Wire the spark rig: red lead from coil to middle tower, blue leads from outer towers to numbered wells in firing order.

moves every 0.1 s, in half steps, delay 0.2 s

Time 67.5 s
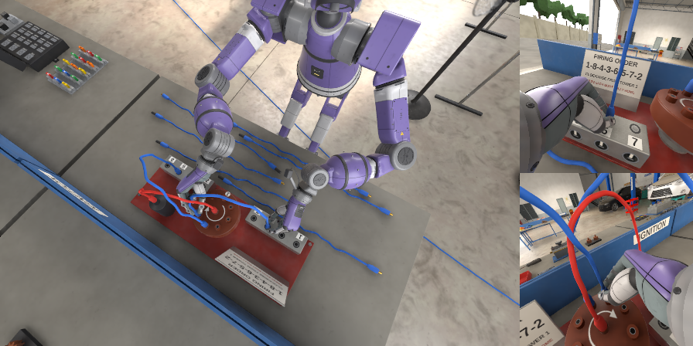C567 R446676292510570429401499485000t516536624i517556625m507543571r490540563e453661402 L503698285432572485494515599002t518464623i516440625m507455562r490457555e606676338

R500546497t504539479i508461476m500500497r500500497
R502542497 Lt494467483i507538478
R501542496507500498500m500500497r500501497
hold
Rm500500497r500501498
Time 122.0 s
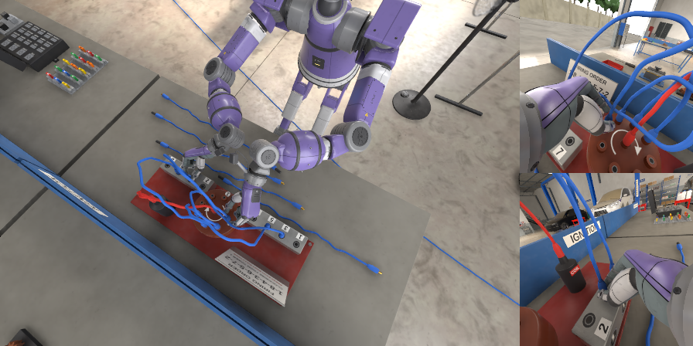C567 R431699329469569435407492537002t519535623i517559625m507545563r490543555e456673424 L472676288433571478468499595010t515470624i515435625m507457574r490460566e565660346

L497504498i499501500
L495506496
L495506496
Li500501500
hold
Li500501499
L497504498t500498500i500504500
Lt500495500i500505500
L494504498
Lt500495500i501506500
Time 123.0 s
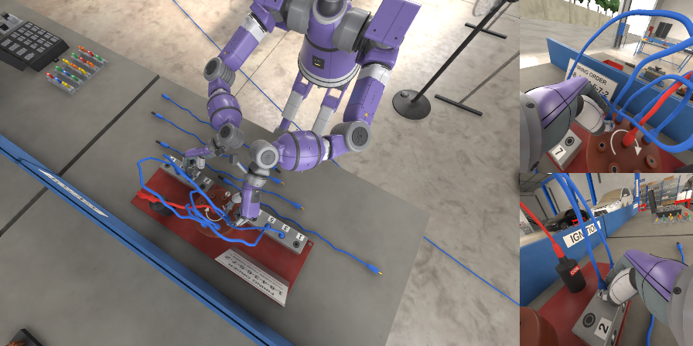C567 R431699329469569435407492537002t519535623i517559625m507545563r490543555e456673424 L471677287433571478468499595008t515470624i515437626m507457574r490460566e565660346

Lt501495498i501506498
L496508499t502479492i504522491m500500498r500499498
L494514501t504464483i507535481m500500497r500500497
L494522501t505459478i508539476
L496530499t505460479m500500497r500500497
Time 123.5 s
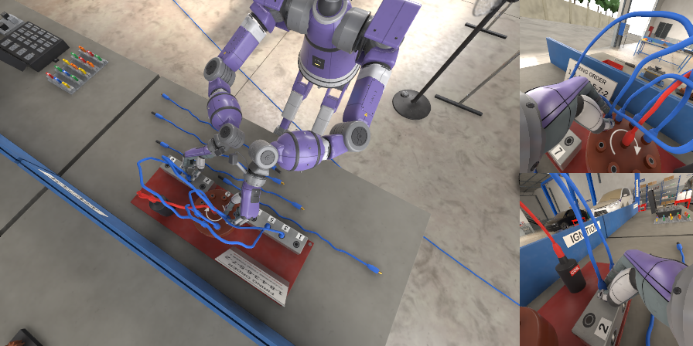C567 R432699329469569435407492537002t519535623i517559625m507545563r490543555e456673424 L471677287433571478468500595002t515466624i516442625m507457573r490460565e564660346

L496540499m500500497r500500497
L496546499m500500497r500500497
L496548499m500500497r500500497
L497548498
Li507540476m500500497r500499497
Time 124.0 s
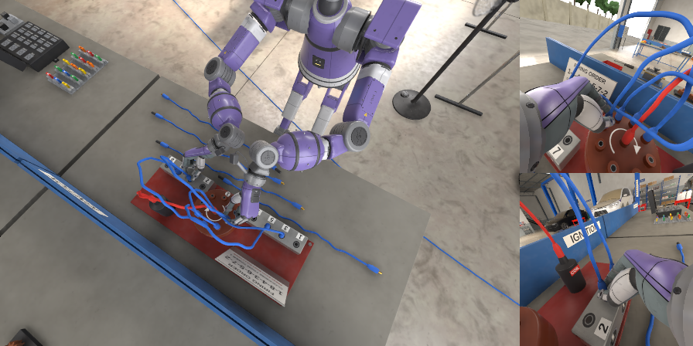C567 R432699329469569435407492537002t519535623i517559625m507545563r490543555e456672424 L471678288432569476468501595000t518464624i517441625m507457569r490460561e565662347

L494542498
Lm500500497
Lr499499499
hold
Rt500528487i505471485 L494540498t503462479m500499499r500499499
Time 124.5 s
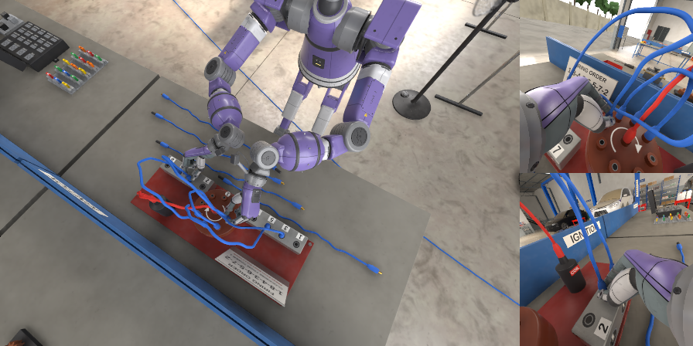C567 R432699329469569435407492537002t519535623i517559625m507545563r490543555e456673424 L471679288432569476468501595000t518464624i517441625m507456564r490458557e565662347

R497514498501500498500t499511496i501488496 L495530496504500495500t502470486i505532484m500499501r500500501
R498506499t500499500i500501500 L495516496502500497500t499489496i501512495m500500505r500501505
R498502499t500499500 L497506498503500500500t498505500i499495499m500501509
R500496500500500500500t500499500i500502500 L497498498t497508501i498492500m500501505r500501506e504492495
R500494500t500499500i500502500 L498494499500500500500t498509500i498492500r500501505
R500494503t500497500i500504500 L502492501i498493501m499500502r500501504
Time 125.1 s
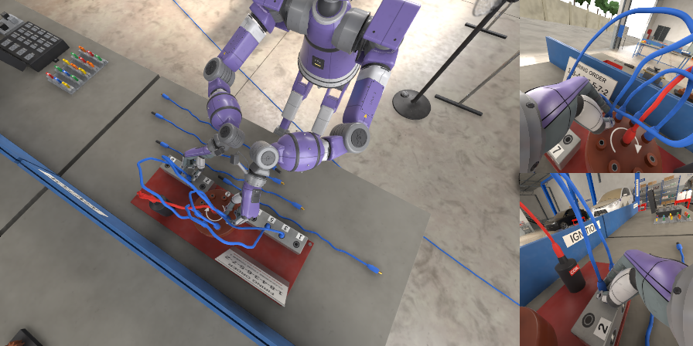C567 R431699329469570435407493537006t519532624i516561625m507545563r490543555e456673424 L471678288432569477468500595006t516468624i516438625m507457571r490459562e565662346

R507492520i500503500 L519494512t500502500
R516490542i500501500 L538490523t500499500
R527486568t499498500i499500500m500499504r500499503e476508549 L557486547m500500502
R534484585t497499500i499501500m500499506r500497506e471508558 L565482573i500502500
R535484586r500498508e475508556 L571484595
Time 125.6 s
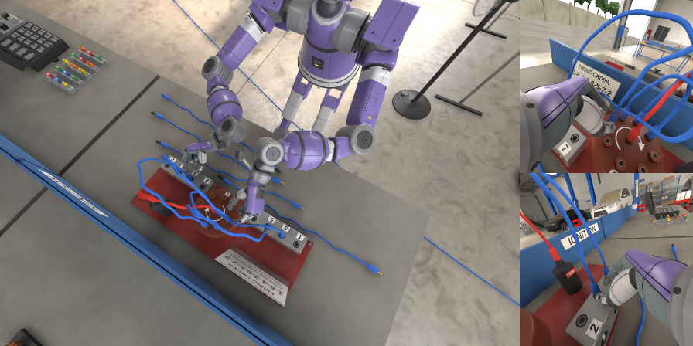C567 R434696337469569435407492537011t519529624i516564625m507545563r490543556e452674430 L477675292432569476468501595014t515473624i514431626m506457573r490460566e573664345

R532488571502500501500r500498506e482506544 L571488603i500503500
R522490554508496503500m499498504r500500505 L568492596500504493500
R512496544516492505500t499499500m499499504 L566500579499508484500e551502498
R496502539532482507500m500499504 L561514545497516468500e547484490
R483506540547472510500 L558528513493524452500
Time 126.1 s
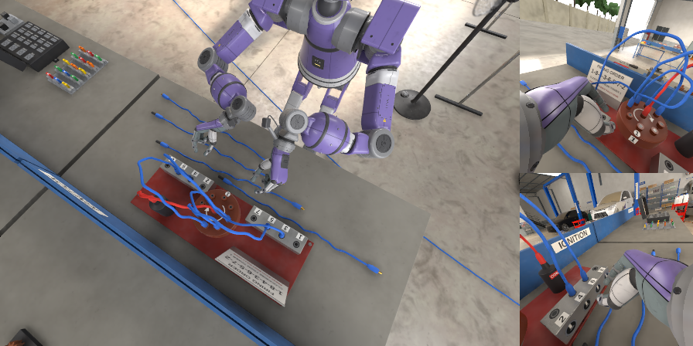C567 R441692354469571437406489533011t516528624i515566625m506543571r490540565e447674441 L495672315434572477470503595013t515473624i515433626m506457574r490460566e589668345

R472512537558466516500t499500501m500501502 L555538486490530440500
R470516537562464517500 L552542477488532436500
R468516536565462516500 L553544472489532434500
R470516537564462515500e476456522 L552544474491532436500
R470518537564462518500m500500501e478458519 L552546474489532434500
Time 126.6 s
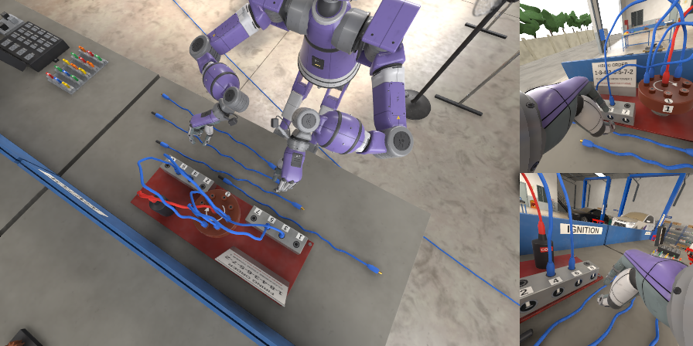C567 R435696365473591469405470496012t515528625i515566625m506543574r490540566e440666448 L511682314470594481500520598012t515473624i515434626m506457574r490460566e598661342

R470518537564462518500 L549546474488532436500
R471520536565462516500 L551548475489532437500
R471520536565462516500 L551548475489534437500e514480495
R471522538562462517500 L552550477488532436500e511482496
R471522538564462518500 L554550475488532436500
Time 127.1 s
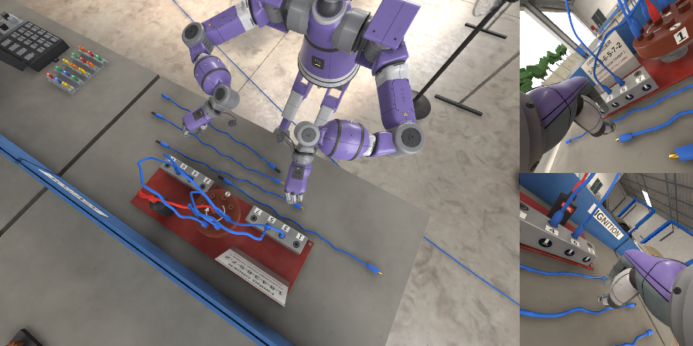C567 R427700376462592512419473448012t515528625i515566625m506543574r490540566e436657452 L525694307518594472539519590012t515473624i515434626m506457574r490460566e602656340

R471522538562462517500 L552550477489532437500
R475522536561464515500 L551550478490530440500
R484514525542476511500 L535534486493520460500
R493506510 L514514495498510483500
L500502500500502497500
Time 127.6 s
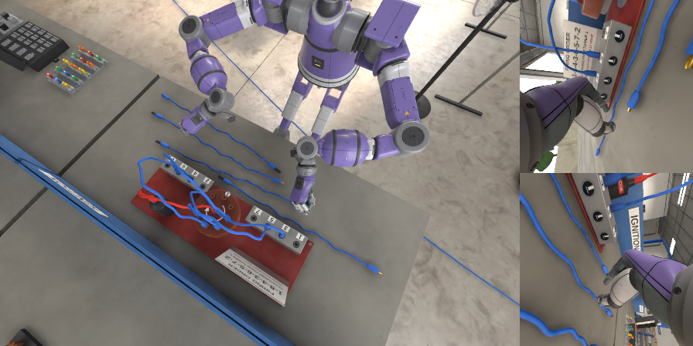C567 R420705386443571541442499419012t515528625i515566625m506543574r490540566e434654455 L539705300552572454566500575012t515473624i515434626m506457574r490460566e604655340

hold
hold
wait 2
R502500501 L502500501
R503500500 L503498502
hold
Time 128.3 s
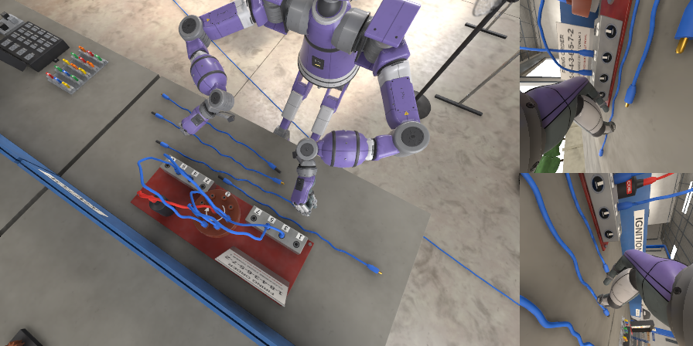C567 R420705386442571541442500418012t515528625i515566625m506543574r490540566e434654455 L539705300553571453567499575012t515473624i515434626m506457574r490460566e604655340

hold
hold
hold
B498496500
B496491500
B493484500
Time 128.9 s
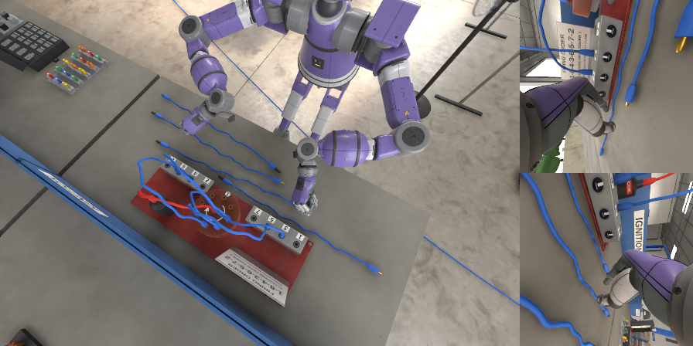C567 R420705386442571541442500418012t515528625i515566625m506543574r490540566e434654455 L540705301553571453567499575012t515473624i515434626m506457574r490460566e604654341

B491479500
B488474500
B487471500
B485467500
B484464500
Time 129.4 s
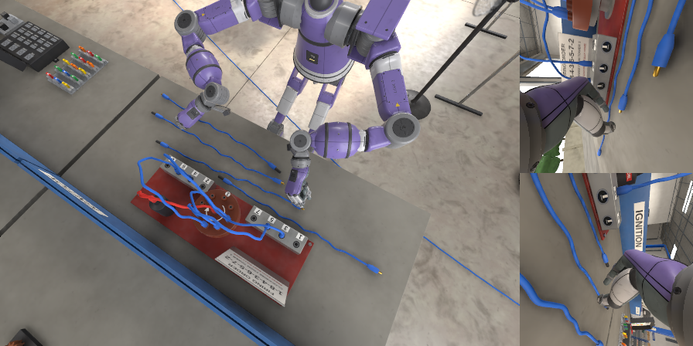C567 R414705396442571541442500418012t515528625i515566625m506543574r490540566e428654465 L533705311553571453567499575012t515473624i515434626m506457574r490460566e598654350

B483462500
B483461500
B483461501
B483462501
B484464500
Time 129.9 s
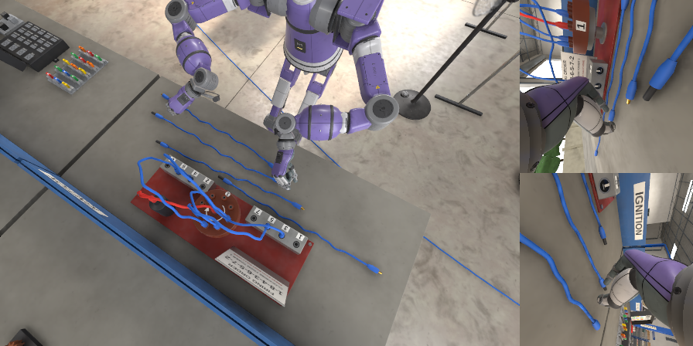C567 R402705414442571541442500418012t515528625i515566625m506543574r490540566e415654482 L521705328553571453567499575012t515473624i515434626m506457574r490460566e586654368

B485466500
B487470500
R500502500 B489474500
B491479500
B493484500
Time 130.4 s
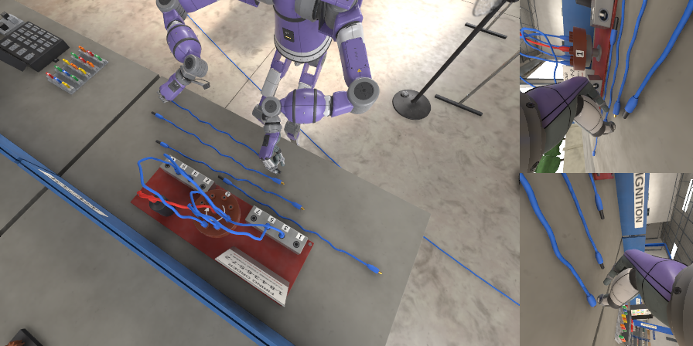C567 R391705429442571541442500418012t515528625i515566625m506543574r490540566e405654497 L510704343553571453567499575012t515473624i515434626m506457574r490460566e575654383

B495490500
hold
hold
hold
hold
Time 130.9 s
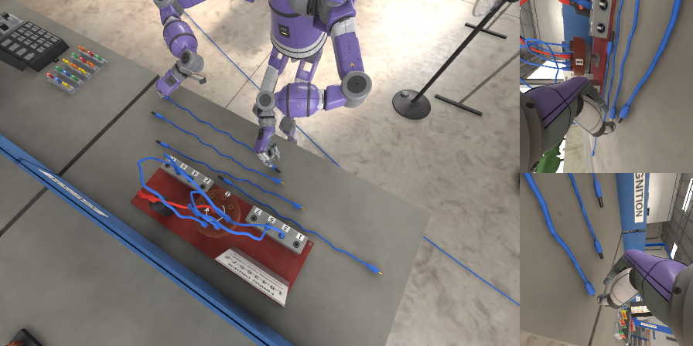C567 R389705433442571541442500418012t515528625i515566625m506543574r490540566e402654501 L508705347553571453567499575012t515473624i515434626m506457574r490460566e573654387

hold
R492516504500502500500 L493514502
R488530506500504500500 L489530502500502500500
R488536506 L489536502
R493530502 L493530500497502500500
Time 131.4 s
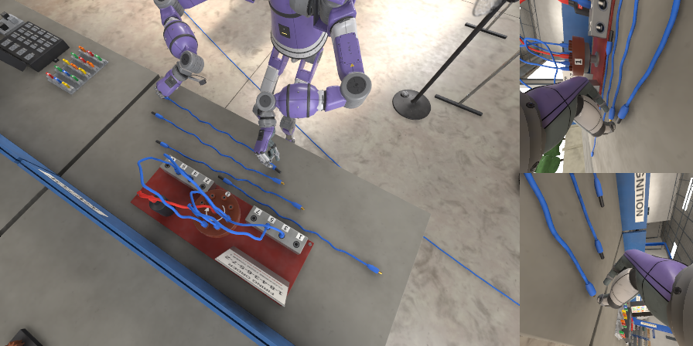C567 R387708433443571542441500419012t515528625i515566625m506543574r490540566e403655501 L507708347553571453567499574012t515473624i515434626m506457574r490460566e571656387

R499524502 L497526500
R500520500 L500520500
R500512500
L500504500
hold
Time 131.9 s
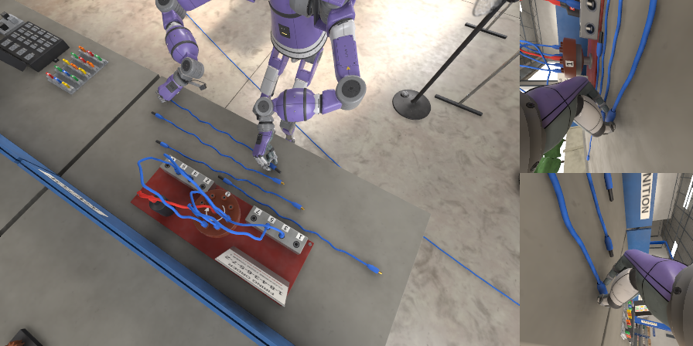C567 R387714434443571542441500419012t515528625i515566625m506543574r490540566e404657501 L506713347552571452568500574012t515473624i515434626m506457574r490460566e570659388

hold
Rt500506499i500496500 L500502500t500496501i501507500
R500502500
Rt500506500i500496500 L500502500t500496500i501507499
Rt500504500i500495500 Lt500494500i501507500
Rt500498500i500495500 Lt500497499i500503499
Rt501503499i501496499m500500499 Lt501491497i501509497m500500499r500500499
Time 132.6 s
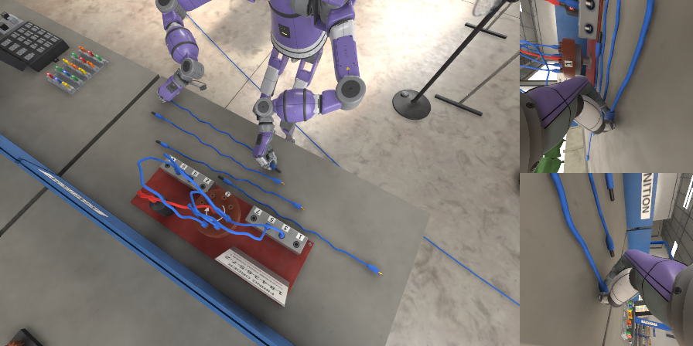C567 R387714434443571542441500419005t515533624i516562625m506543574r490540566e404657501 L506714347552571452568500574006t515469625i516440626m506457574r490460566e570659388

Rt502511496i502490496m500500497r500500498 Lt502484495i503515494m500500497r500500497
Rt502520494i502485494r500500497 Lt502480493i503518492
Rt502519493i502485494m500500497 Li503518493m500500497r500500497
Ri503484494m500500497r500500497 Li503518493m500500497r500500497
R500494500500502497500t503521492i504481492m500500497r500500497 L500494500502500501500t503478492i504521491m500500497
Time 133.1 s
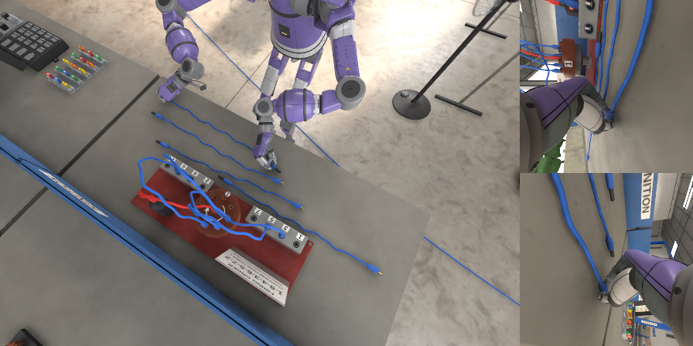C567 R387714434443571542441500419002t515534624i516560625m506543572r490540564e404657501 L506714347552571452568500574003t515467624i516442625m506457572r490460563e570659388

R501464498495502494500t503523491i504478490m500500497 L498466503504498508500t503475490i504524489m500500497r500499497
R505432496488502489500t503523491i503477490m500500497r500500497 L495432504506496515500i504525489m500500497r500499497e516468492
R506412495486502485500m500500497 L492412507510494517500m500500497e517460490
R509412494485502484500m500500497r500501497 L492412507511494518500t504476490m500500497r500499498e518462493
R513416490483504480500 L491418508512494524500e518466496
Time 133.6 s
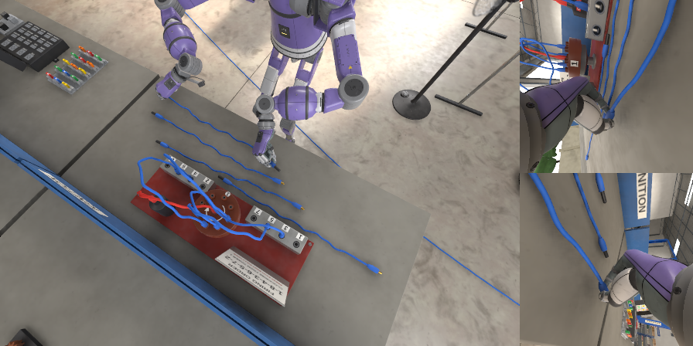C567 R387705433447576539440499420002t514535624i519560625m506544567r490540559e402653504 L505705348548575455566502575002t514466624i518442626m506457567r490459558e573654387

R520426487480504477500t507522491i499477489m500500497r500501498 L492426511514492528500t506476491i503526488m500499498r500499498
R529436482474504471500 L488436516519490534500
R538442476468506466500t510523491i501477490m500501498r500501499 L483442520523488542500
R546456472463506460500e496484519 L482456524526486549500
R551462468459508455500t505525490i504478491r500501499e496486522 L481462526528484553500i504525488m500499499r500499500
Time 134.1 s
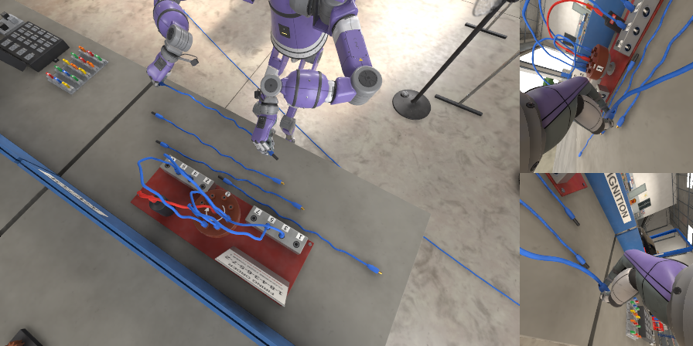C567 R393686429466591524437497422002t514535624i516559625m507544563r490542556e400646508 L502686352530590470560507580003t514467624i516442626m506456564r490458556e578648386

R554464468457508453500 L481466528530484557500
R555466466456508452500 L480466530530484557500
R555468466456508452500t501523490i504477490 L480468530530484557500e544502518
R555468466457508453500 L480470530530484557500e543502519
R557470467456506452500 L480470530530482560500e543506522
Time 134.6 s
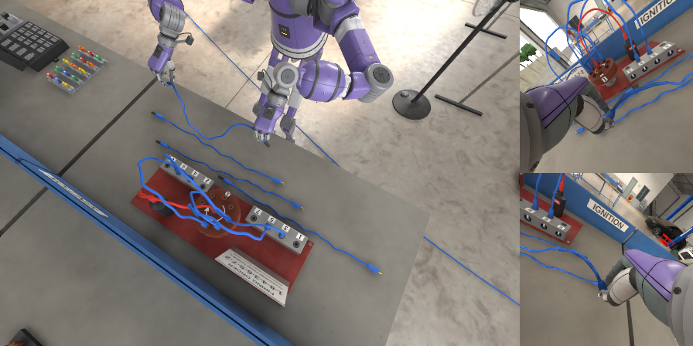C567 R408677419504599489430495429002t518535624i516560625m507545563r490543555e400645514 L495677360487599495544510589004t515467624i517442625m506455563r490457556e588649390

R557474467457506453500 L480472530530484557500
R555472466457508453500 L480472530530484557500
R554474468459506455500 L481476528528486553500
R536484479473504470500 L488486519518490536500
L494494508t505474490
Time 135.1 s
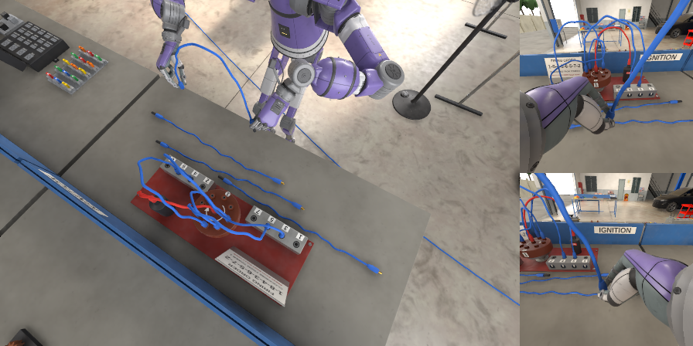C567 R424669409539579453424499435002t517535624i516560625m507545563r490543555e401648519 L488669368440578515526502596004t515467624i517442625m506455563r490457556e598651395

Rt500523491
hold
R500500500
hold
hold
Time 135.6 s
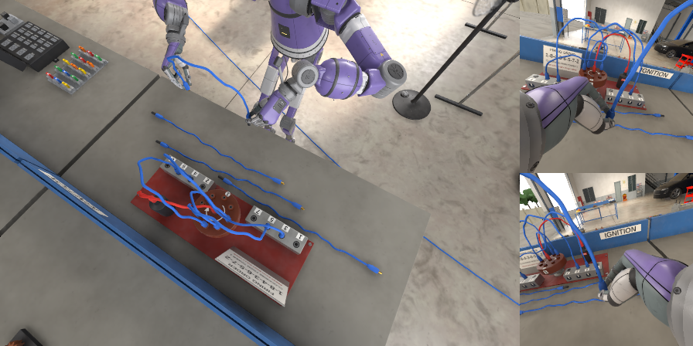C567 R427667407546571446424500436002t516535624i516560625m507545563r490543555e401649520 L487667370431570517523500597004t516467624i517442625m506455563r490457556e599652396

L501500498
hold
hold
hold
hold
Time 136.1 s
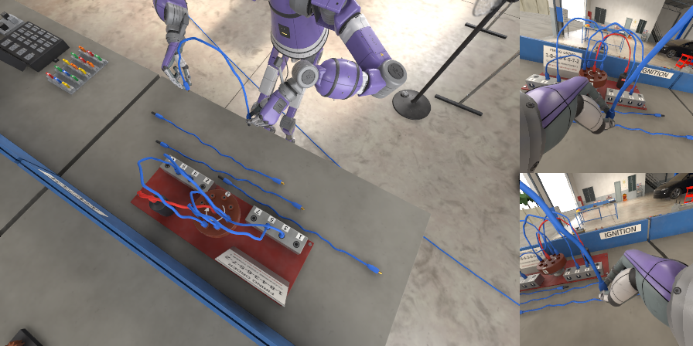C567 R427667407546571446424500436002t515535624i516560625m507545563r490543555e401649520 L487667370431571517523500597004t516467624i517442625m506455563r490457556e599652396

hold
B501501500
B503505500
B508511500
B514519500
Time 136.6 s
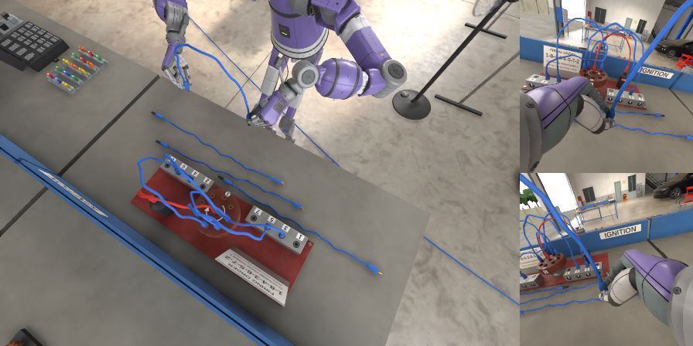C567 R427667407546571446424500436002t515535624i516560625m507545563r490543555e401649519 L487667370431571517523500597004t516467624i517442625m506455563r490457556e599652395

B520525501
B524531501
B527534501
B528536500
B527534500
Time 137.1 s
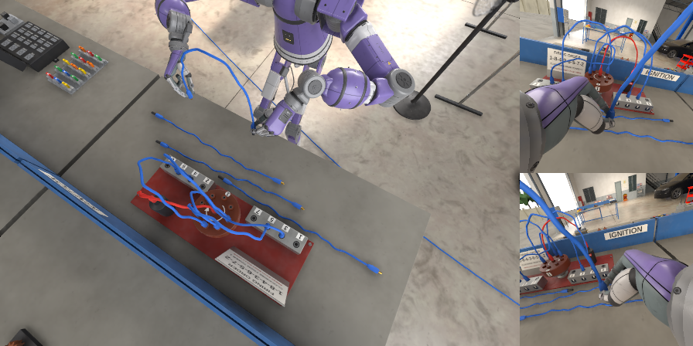C567 R432667393546571446424500435002t515535624i516560625m507545563r490543555e407649503 L492667356431571516523500597004t516467624i517442625m506455563r490457556e605652380

B525533500
R499500502 Lt505474490 B522528501
B517523501
B512516501
B506508500
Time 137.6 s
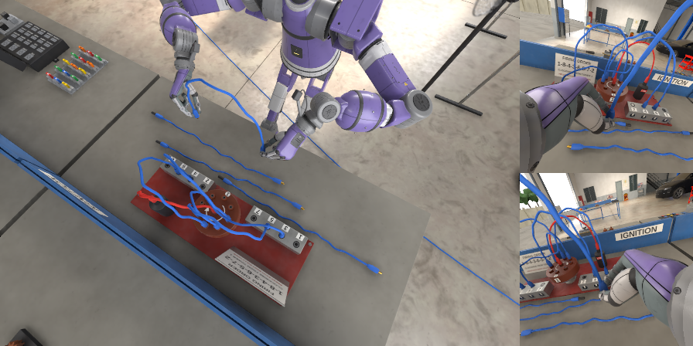C567 R440667373546571446424500435002t515535624i516560625m507545563r490543555e414649484 L500667336431571517523500597004t516467624i517442625m506455563r490457556e613652362

hold
hold
hold
hold
hold
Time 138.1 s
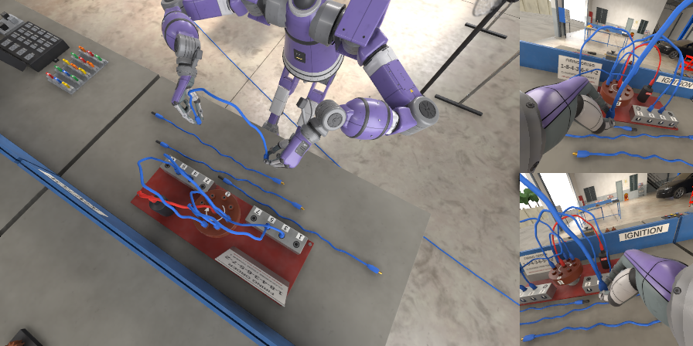C567 R441667370546571446424500435002t515535624i516560625m507545563r490543555e415649482 L501667333431571516523500597004t517467624i517442625m506455563r490457556e613652360

hold
hold
R520504477500508500500 L507514488501476498500
R540508453500518500500 L512528474501450498500
R552510437500522500500 L512536467501438498500
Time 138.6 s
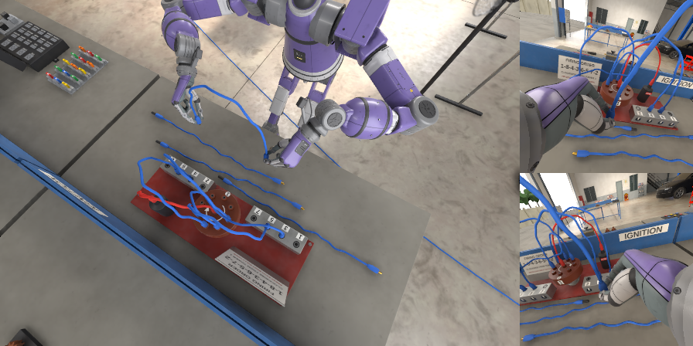C567 R441667370546571446423500436002t515535624i516560625m507545563r490543555e415651480 L502667333431571516522500598004t517467624i517442625m506455563r490457556e613653359

R552508437499524502500 L514536465500434500500
R553508439497524500500 L512536467501434498500
R551508441497524500500e537528398 L511534468501436498500e431540486
R553510439500524500500e542522397 L510534467501436498500e425536487
R548508436500524500500e548516399 L509534464501436498500e422534491
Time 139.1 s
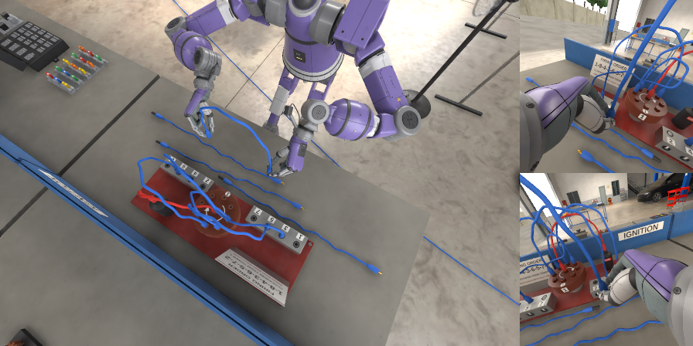C567 R454669354535570438413500451002t515535624i516560625m507545563r490543555e421661454 L505676323433571480469498595004t517467624i517442625m506455563r490457556e600663357

R533510432500522500500e550512413 L505534466501444498500e426530495
R514510431499520502500e545506426 L500528467501456498500e436520495
R491512426499518502500e540500440 L491522468500472497500
R471512418498518499500e537494448 L485516466498482499500
R460508413498516499500e534488451 L478512463500490500500
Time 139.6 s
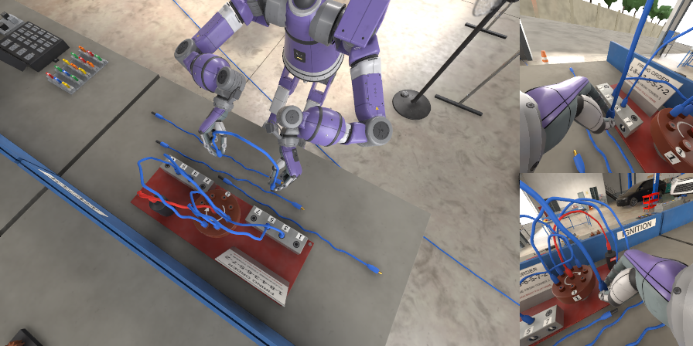C567 R461672337522570432405500469002t515535624i516560625m507545563r490543555e433664432 L507684313450572453429497571004t517467624i517442625m506455563r490457556e584669356

R459510415500512500500e533486452 L470512460
R464508418e533484455 L461506451
R472504424499504502500e534482458 L457504448
R476502425e537478458 L453504445
R479506432 L455504449
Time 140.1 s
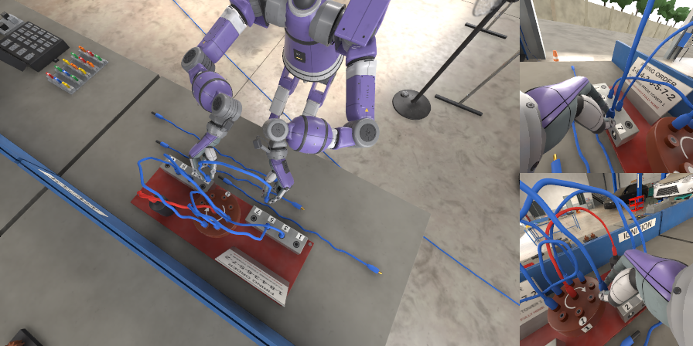C567 R452675315515570431402500479002t515535624i516560625m507545563r490543555e442659420 L500687302453573450425498566004t517467624i517442625m506455563r490457556e573669355

R484506448 L464506461
R490510470 L480510477
L492508491
hold
R500500500 L500500500
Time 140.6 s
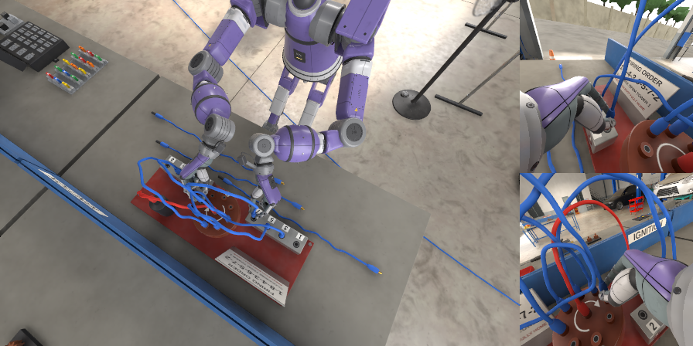C567 R448676302514570430402500480002t515535624i516560625m507545563r490543555e448656413 L491689293453573450425498566004t518467624i517442625m506455563r490457556e565667354

hold
hold
hold
hold
R500502500 L499500502496498495500
R500504500502500501500 L499502502494498488500
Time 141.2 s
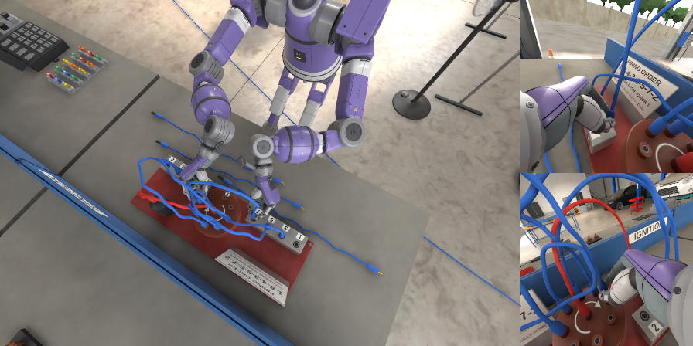C567 R448676302514570430402499480002t515535624i516560625m507545563r490543555e448657413 L491689293453572450425498566004t518467624i517442625m506455563r490457556e565667354

R500502500504500501500 L499502502494500488500t502475490
R500500500 L500502500498500493500
R500504500 L500506500
R500512503 L499512502
R500516500 L499518502
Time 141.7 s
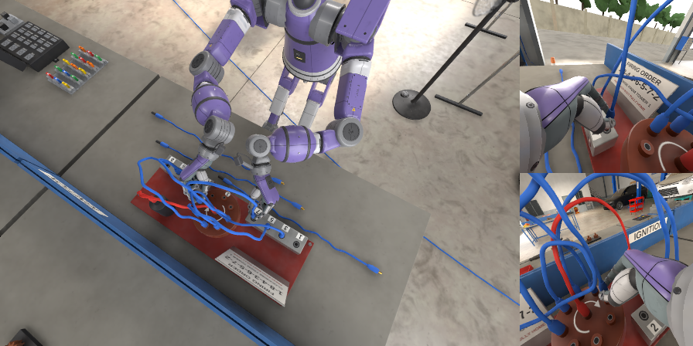C567 R448677302514571431402499480002t515535624i516560625m507545563r490543555e449656413 L491689293458574447425505566004t517467624i517442625m506455563r490457556e563667355

R500514500 L500516500
R500510500
L500504500
hold
hold
